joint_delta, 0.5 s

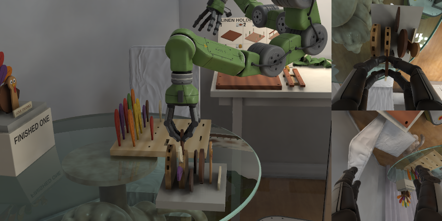R joints 44 15 67 40 103 -154 -94, 540 -439 331, 40 39 -83, -69 72 0, 126, tips 18 -74 147, 18 74 147, -18 74 147, -18 -74 147. L joints 49 -22 83 50 45 -136 13, 338 532 179, -2 13 -99, -97 -23 -1, 0, tips 19 9 146, 18 -8 146, -18 -9 146, -18 7 146. Torso joints 717. Base. Camera -36 1633 651, 34 -88 -32, -94 -35 -3

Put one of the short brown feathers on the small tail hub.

Ri500500500m500500500r500500500 L500500499497501503503499t500496498i500506498m500505498r500495498 B500500500
